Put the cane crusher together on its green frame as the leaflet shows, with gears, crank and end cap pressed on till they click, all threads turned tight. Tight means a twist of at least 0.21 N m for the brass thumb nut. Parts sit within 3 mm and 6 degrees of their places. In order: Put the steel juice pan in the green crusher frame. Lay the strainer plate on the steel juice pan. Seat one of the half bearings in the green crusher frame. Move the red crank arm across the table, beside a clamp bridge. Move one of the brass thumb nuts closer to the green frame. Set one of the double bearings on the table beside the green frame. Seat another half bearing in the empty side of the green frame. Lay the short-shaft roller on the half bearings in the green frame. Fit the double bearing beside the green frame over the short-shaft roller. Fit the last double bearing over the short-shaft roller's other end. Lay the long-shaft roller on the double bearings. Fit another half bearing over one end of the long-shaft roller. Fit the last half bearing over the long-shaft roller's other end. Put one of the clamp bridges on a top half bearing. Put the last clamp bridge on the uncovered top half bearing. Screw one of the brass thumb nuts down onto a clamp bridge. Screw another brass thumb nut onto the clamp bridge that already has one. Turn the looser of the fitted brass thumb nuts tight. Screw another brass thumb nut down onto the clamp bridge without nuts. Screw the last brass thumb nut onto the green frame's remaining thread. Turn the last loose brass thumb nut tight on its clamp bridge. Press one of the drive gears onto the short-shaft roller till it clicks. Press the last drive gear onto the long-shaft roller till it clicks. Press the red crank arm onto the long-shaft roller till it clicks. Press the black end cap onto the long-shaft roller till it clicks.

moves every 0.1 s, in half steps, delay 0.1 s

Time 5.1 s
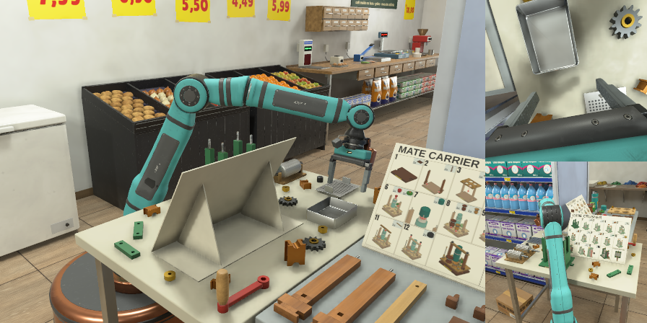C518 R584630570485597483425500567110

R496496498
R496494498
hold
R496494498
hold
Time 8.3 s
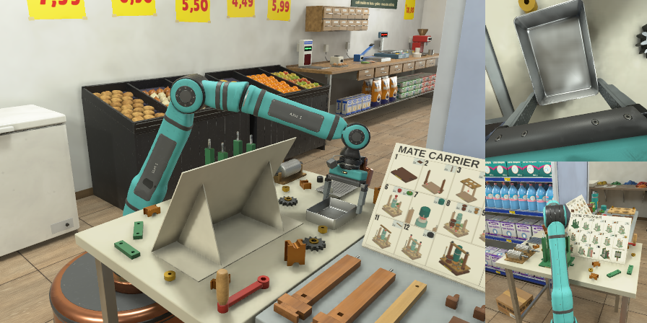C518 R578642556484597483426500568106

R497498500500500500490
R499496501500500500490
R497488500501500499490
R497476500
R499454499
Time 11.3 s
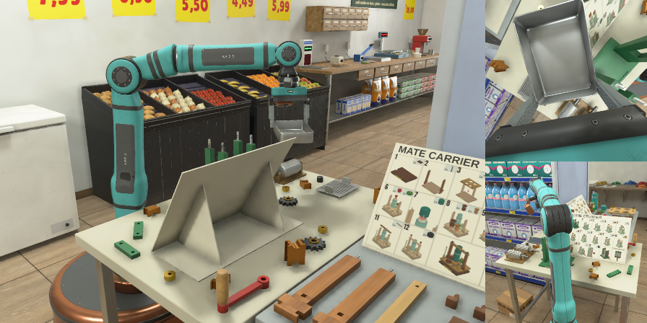C518 R535583592503598482401501486104

R348488524496418499500
R347494524494420498500
R347496523493424497500
R347500523494442499500
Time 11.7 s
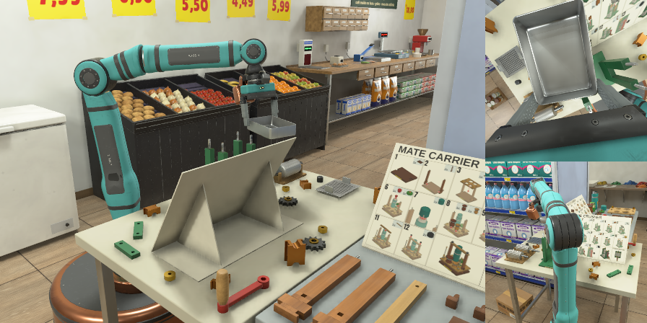C518 R512581596512598484417501444104

R347504521496462499500
R358512521497480500500
R374522517
R405544514
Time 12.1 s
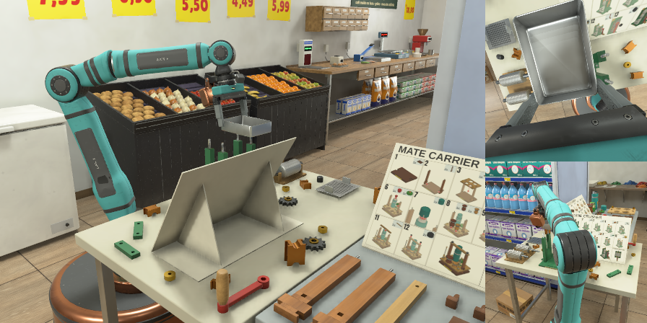C518 R489583599516597485431500428104

R435566510
R464592506
R483608502
R493618501
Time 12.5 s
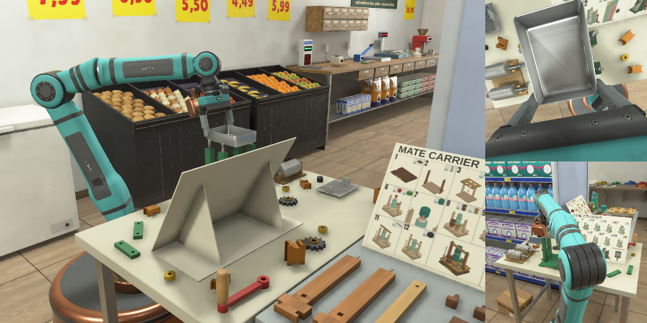C518 R479593600516598485432500427104

R496620501
R499620501
R499622501
R499622501
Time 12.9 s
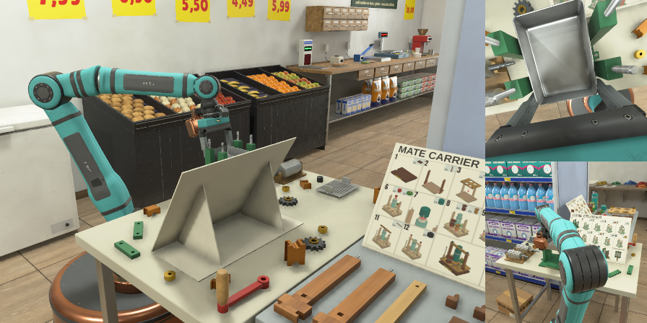C518 R478613600516598485431500427104

R499618501
R499600501
R499576501
R499546501
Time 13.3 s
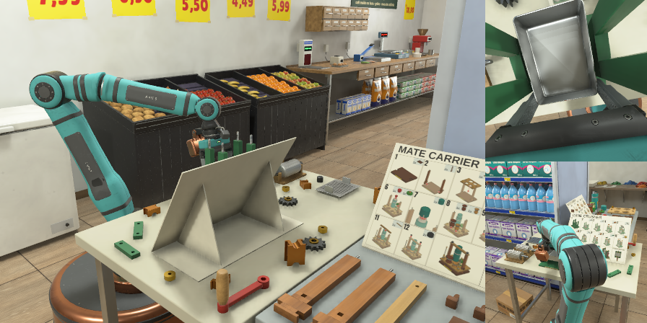C518 R478631600516598485431499427104

hold
hold
hold
hold
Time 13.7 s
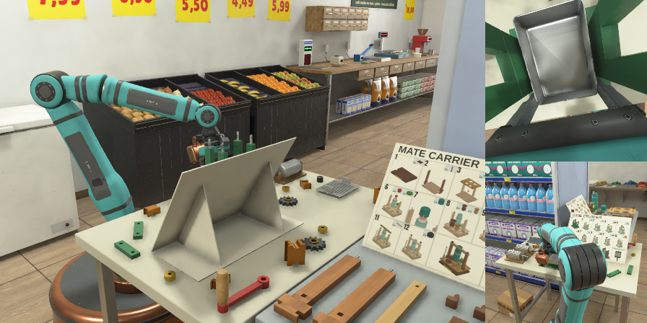C518 R478635601516598485431500427104

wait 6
R500504500499500499500
R499510499497500497500
R499516499
R497518500
R499516501
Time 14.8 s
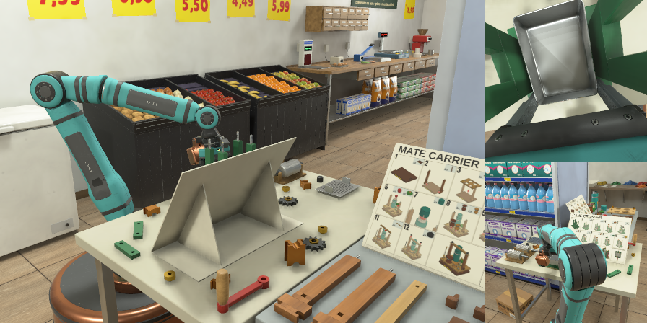C518 R478637600516597484431500427104

R500514500
hold
hold
hold
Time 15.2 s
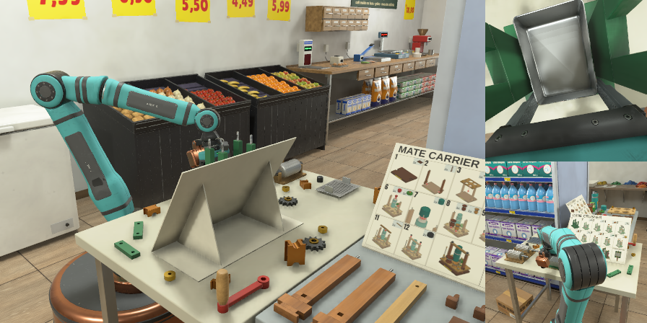C518 R478639600517597484431500427104

R500502500500500500510
hold
hold
R499500501
hold
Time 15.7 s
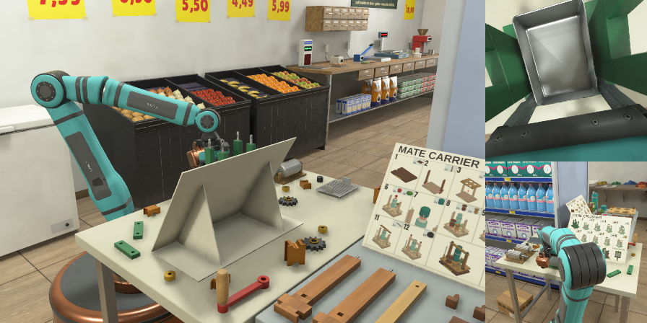C518 R478639600517597484431500427110

hold
R497484503
R494466505
R491440514501504499500
R492422524504510499460
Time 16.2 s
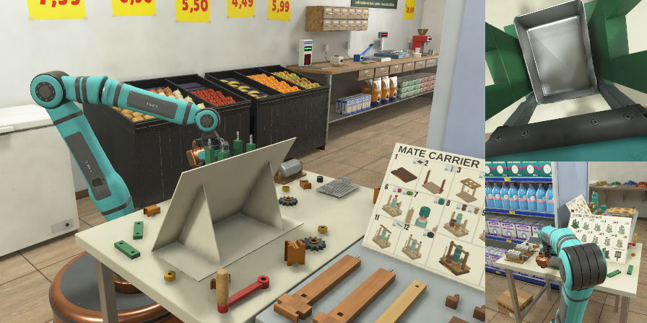C518 R478638601517597484431500427110

R503422544507518499460
R517430567509526497460
R536442592514534497467
R552448612515538495500
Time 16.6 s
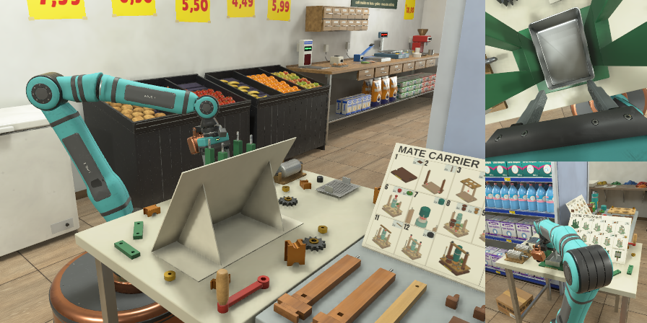C518 R478627606517598485426502433070

R564452623518542497500
R576456626518544496500
R591460617518546498500
R607466603520546498500
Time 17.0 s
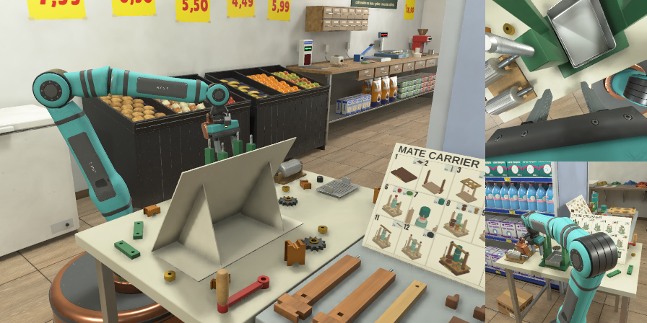C518 R487619623516598490414509451056

R623472580519546498500
R636480558518546499500
R645486532518546498500
R650494511519546499500
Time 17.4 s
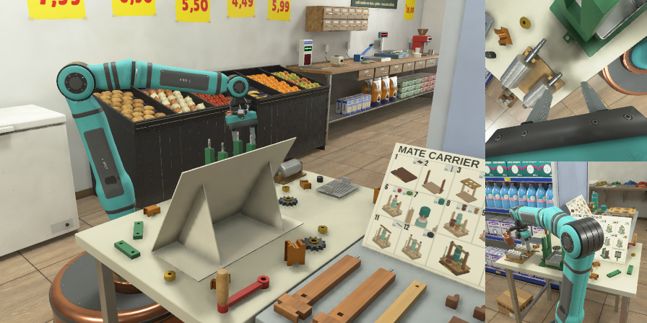C518 R505614637515599495404513475056

R651498491519546498500
R648504475518546498500
R643512459516546499500
R636518444516546500500
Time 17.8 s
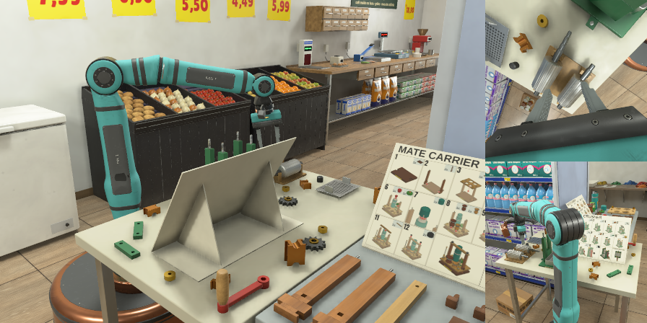C518 R528614638514599501401514500056

R627526427516546501500
R617530411516546500500
R606536401516546501500
R597540393515546502500
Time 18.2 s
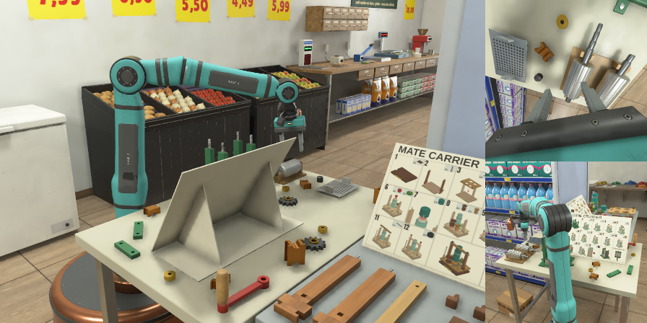C518 R549617628514599506404512526056

R590542387516546503500
R586546384516546502500
R581546384515544504500
R575544390515542503500
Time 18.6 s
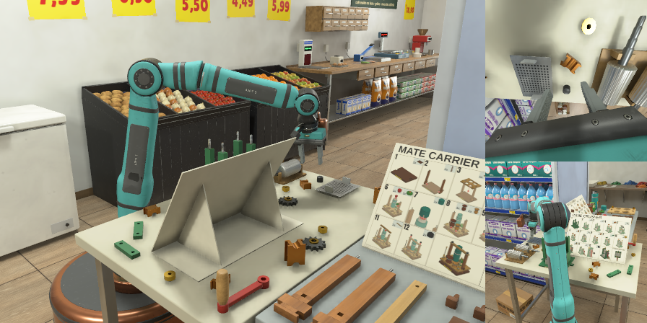C518 R564624611514598512414507550056

R560534410512536504500
R544524432508526501500
R525512461504516502500
hold
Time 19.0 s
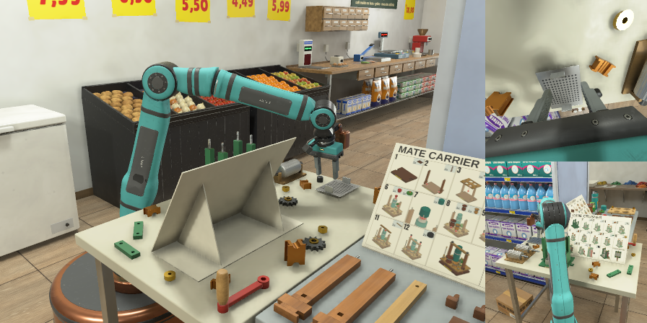C518 R575630596515598516425500567056

hold
hold
hold
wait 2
R496496498
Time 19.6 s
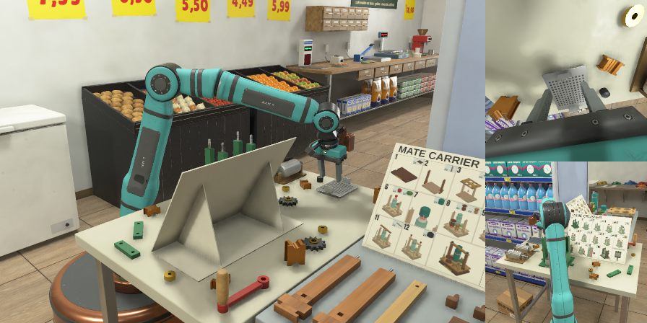C518 R576631594515598516428500569056

hold
hold
R496510496
R493526493
R493544493
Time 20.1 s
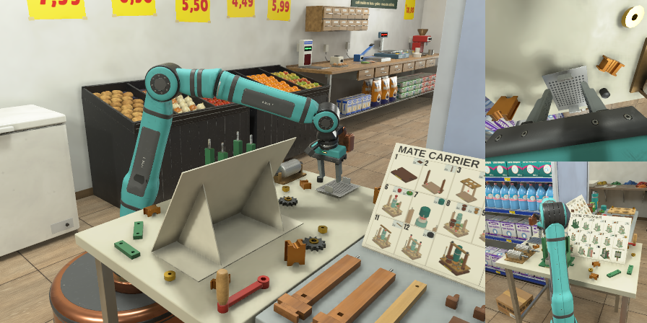C518 R576632594515598516428500569056

R493554496
R496550498
R497538500
R497522500
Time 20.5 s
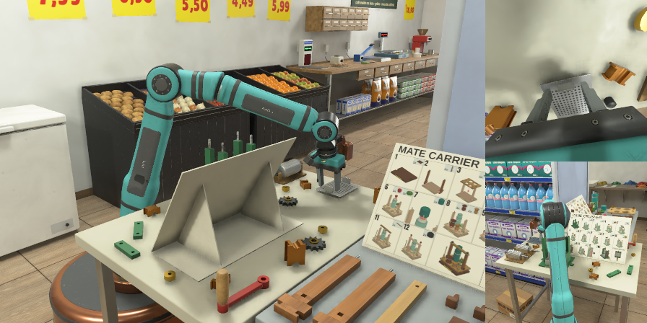C518 R575640593515598516428500569056

hold
hold
R499498499501500499460
R499498499501500499460
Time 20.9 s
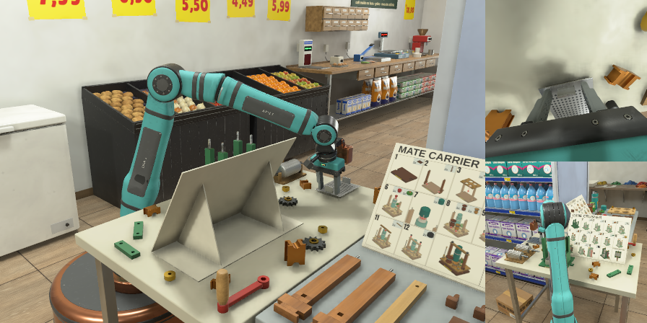C518 R575642593515598516428500569054

R499498499501500499460
R497498500499500499490
R497496500499500499490
R497488500499500499490
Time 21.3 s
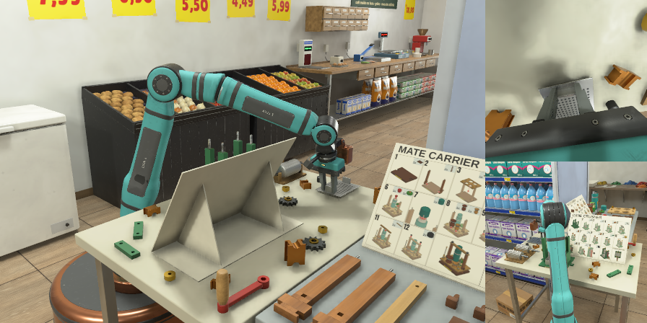C518 R575642593516597516428500569031

R497476500
R497454500
R497438500
R499436499
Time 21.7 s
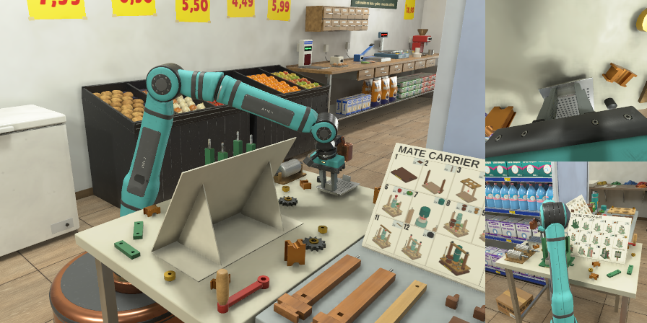C518 R575639593516597516428501569031

R496446498
R499464499
hold
hold
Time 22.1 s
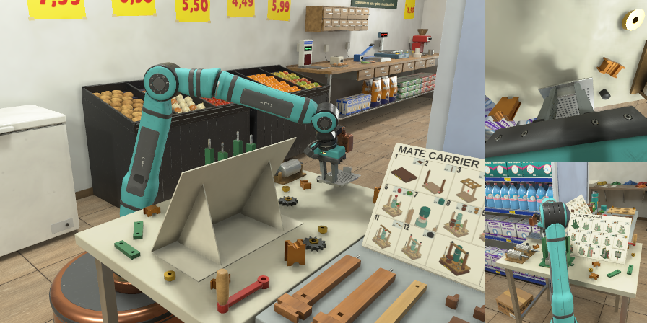C518 R575631593516597516428501569031

hold
hold
R489482500
R476466501
R456436503501500499500
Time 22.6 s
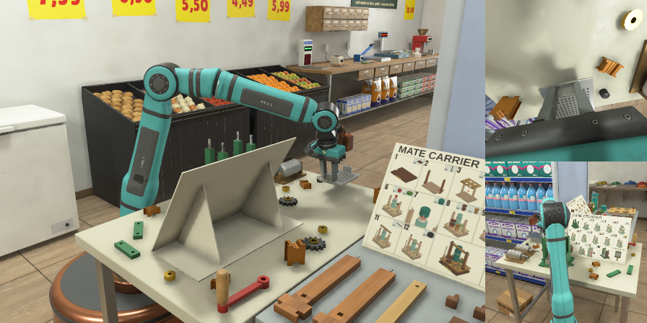C518 R575630593516597516428500569031

R436410506
R421390507501504501500
R414378508501512501500
R409376507500534506500
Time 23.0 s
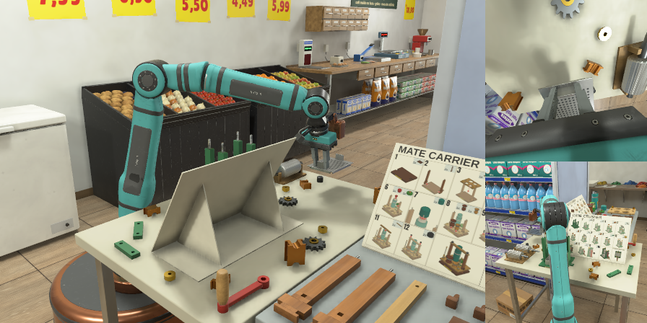C518 R566617594516597516428500570031

R407376505500556508500
R400380505499574510500
R394384505497582510500
R384396507496586507500
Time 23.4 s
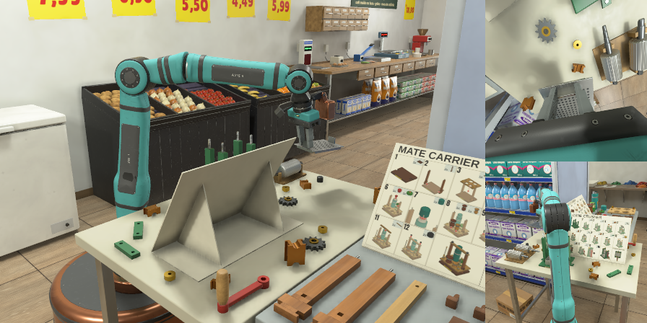C518 R552599595516598511451498587031

R374410508496588505500
R363430509495590502500
R355448509496592499500
R350464510496594498500
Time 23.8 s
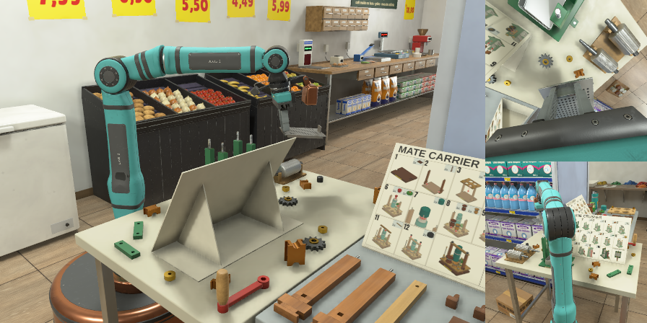C518 R532585596516599501497500600031

R348478511496594494500
R346488511497594492500
R347494510497590490500
R345500511498572490500
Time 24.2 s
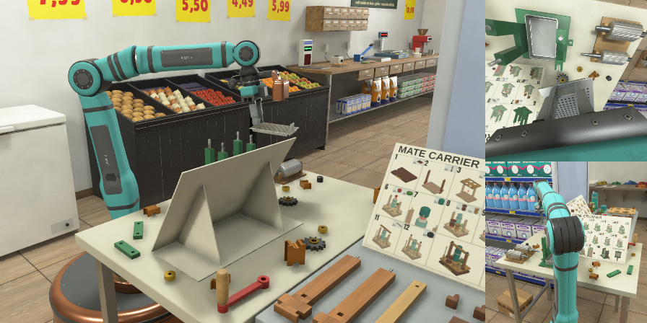C518 R509582598516598491546501589031

R349506513498550492500
R364518512
R386532511499512498500
R419556510
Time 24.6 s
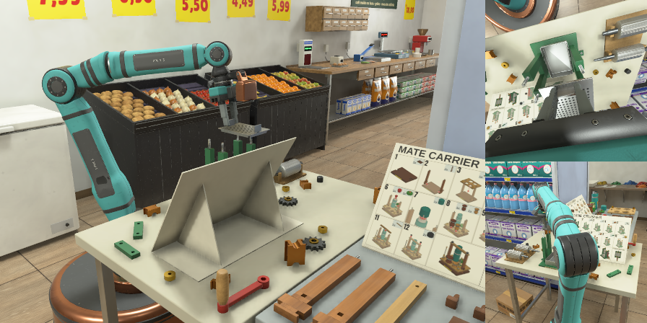C518 R487584599517597485568499573031

R448578506
R473598504
R487610501
R496616501
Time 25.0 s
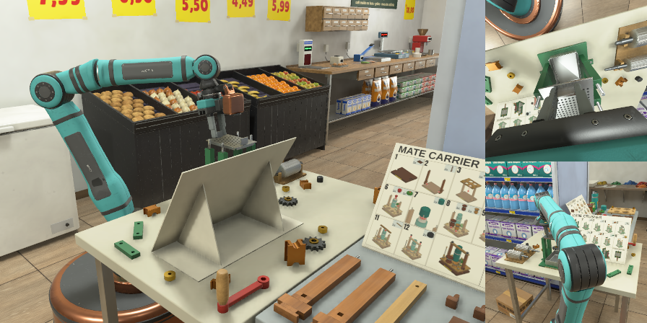C518 R478596600516598485569499572031

R499618501
R499618501
R499616501
R499598501
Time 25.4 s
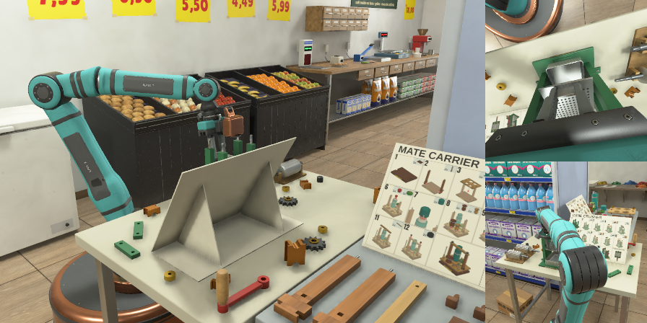C518 R478615600516598485569500572031

R499574501
R499544501
hold
R499506501
